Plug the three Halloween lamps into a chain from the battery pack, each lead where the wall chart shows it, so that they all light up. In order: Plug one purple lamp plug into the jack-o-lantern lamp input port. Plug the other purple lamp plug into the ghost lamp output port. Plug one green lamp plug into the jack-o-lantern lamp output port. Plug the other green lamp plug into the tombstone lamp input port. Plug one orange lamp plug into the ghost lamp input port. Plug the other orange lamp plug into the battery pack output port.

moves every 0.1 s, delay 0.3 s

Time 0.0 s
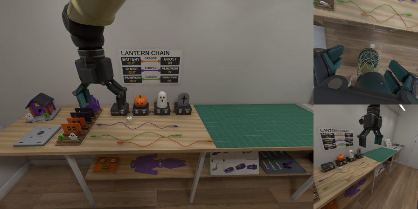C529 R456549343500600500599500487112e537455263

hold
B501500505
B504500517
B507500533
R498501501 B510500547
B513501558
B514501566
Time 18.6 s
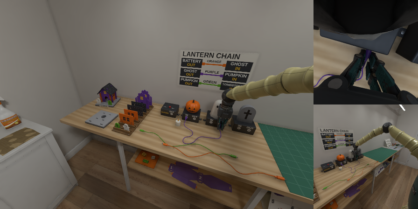C529 R611638424500600500592500462012e618519322

R499499499500500500510
R499499499500500500508
hold
hold
hold
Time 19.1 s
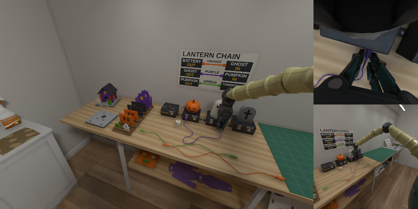C529 R611638424500600500592500462022e618519322

hold
R495483491
R488468482500498500500
R468469483500492500500e495474485
R447483488500486500512e486483496
R437495497500482500500e478490506
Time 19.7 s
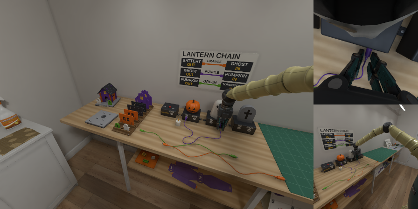C529 R610636422500600500592500462021e618516320

R435499501499480500500e476496512
R434498502499477500500e477501515
R434499501500475500500e477503515
R435500502500474501500e477504515
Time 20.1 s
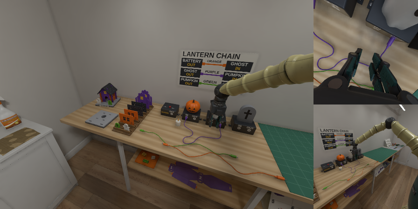C529 R587627418500600500599500483033e610507319

R435500503500473501500e476506516
R435500503500472501500e475508516
R435500502500472501500e474509516
R435499502500472500500e473510516
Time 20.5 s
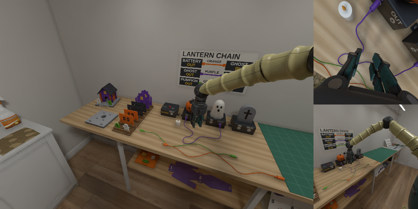C529 R558627419500600500598500521033e599509326

R435499502501473500500e471511517
R435500502501474501500
R436501502500475501500
R436502502500478501500e464515516
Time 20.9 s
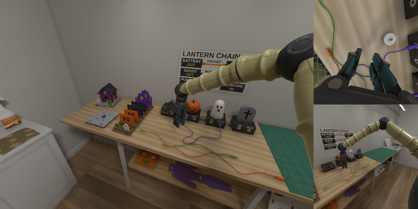C529 R530626421500600500580500560033e586513334

R438505501500481500500e464517515
R446509500500485500500
R455512500501488501500
R467512500501493501500
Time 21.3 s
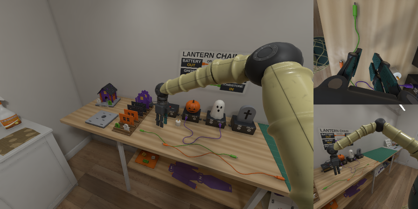C529 R502627422500600500553500585033e570520341

R478510499
R488506500500499500500
hold
hold
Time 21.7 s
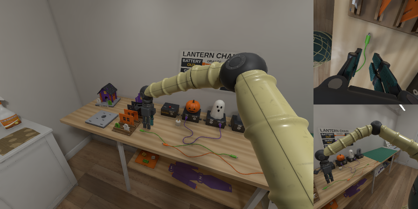C529 R484632422500600500540500592033e559525345

hold
hold
R496511500500500500493
R492521500500499500500e496515506
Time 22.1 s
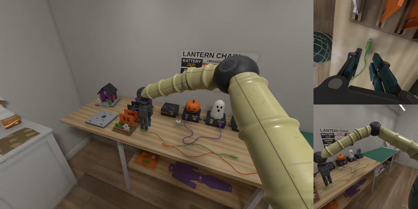C529 R482633422500600500539500592033e558526345

R493524500
R496519501
R498513500
R499508499
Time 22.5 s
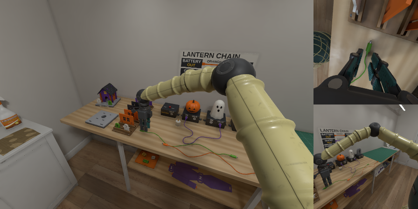C529 R480639422500600500539500592026e556530347

R500505499
hold
hold
R500500500500500500475
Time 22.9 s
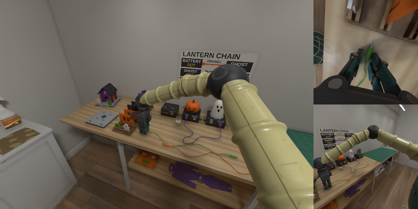C529 R480644423500600500539500592026e555533348

hold
hold
hold
hold
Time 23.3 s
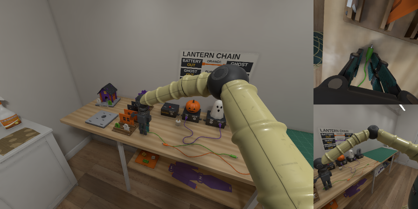C529 R480645423500600500539500592021e555533348

hold
R503480500500501500500
R510462501500504500500
R526456501500511500500e522472487
R542464502500519500500e531474486
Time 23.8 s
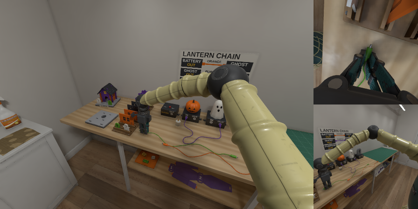C529 R480642422500600500539500592013e556531347

R554479504500526501500
R560492504499530500500
R563499504499533500500
R563500504499535500500e529487488
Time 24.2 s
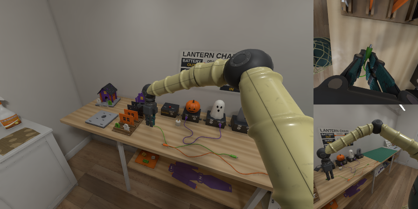C529 R496627423499600501562500579013e567519341

R563499504500536499500e527489488
R563500504500536499500
R562500504500535500500
R562500504499534500500
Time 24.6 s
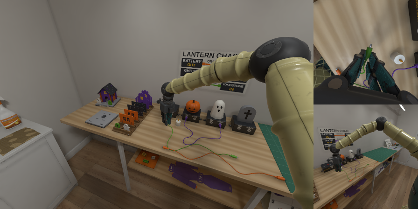C529 R524627425499600500593501537013e580513335

R561503507500531499500e519497493
R557508510500527499500e517504497
R545516515500521499500e510513505
R531521518500515499500
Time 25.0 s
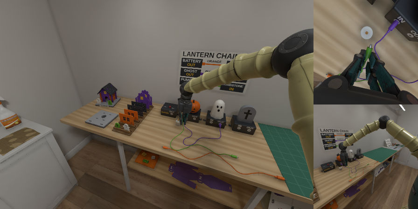C529 R551627427499600500599501486013e589510331

R517520517500509499500
R507516512
R503508507
R501503503501500500500
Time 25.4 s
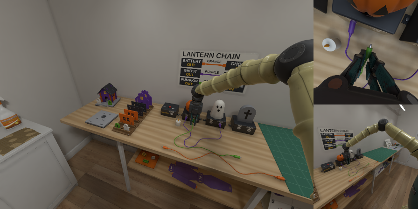C529 R566635433499600499593500462013e592517334

hold
hold
R499500500
hold
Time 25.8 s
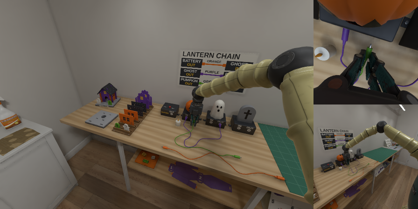C529 R567638435500600500592501461013e592519335

R500500500
hold
R500499502
R501499507
R502500509
R502501507
R502500506
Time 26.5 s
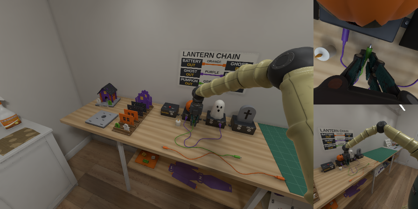C529 R567638436500600500592501462013e592520336

R502499506
R503499508
R504499510
R504500510
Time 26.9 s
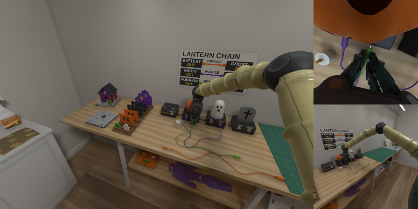C529 R568638439499600500592501462013e591522337

R504500508501500499500
R501500503
R500500500
R500500499
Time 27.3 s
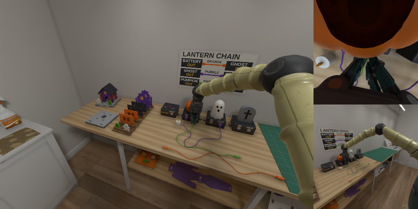C529 R569638442499600499592500462013e591525339

hold
hold
R500499499500500500510
R500499499500500500508
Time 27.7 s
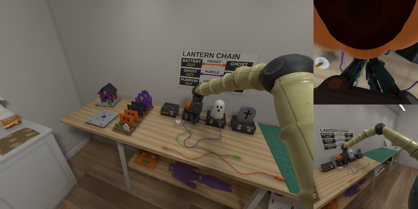C529 R569638441500600500592500462013e590524338

hold
R499500500
hold
hold
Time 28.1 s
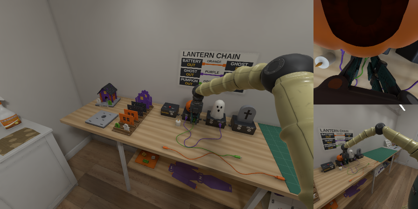C529 R569638441500600500592500462021e591524338

hold
R497483491500501500500
R495468480500504500500e506470482
R504469463500513500500
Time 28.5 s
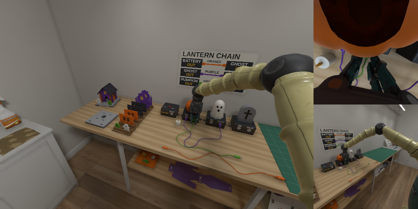C529 R569638441500600500592500462021e590524338

R516483450500523500512
R525493447500531500500
R528497448499536500500
R528499451499537500500e503468471
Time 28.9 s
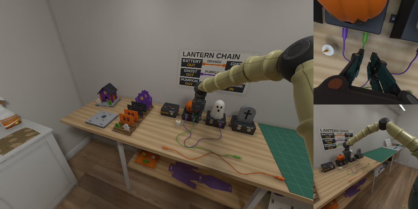C529 R570628430500600500586500449021e593512331

R527499453499537500500
R528499454499537500500
R528500454499537500500
R528502452499536500500
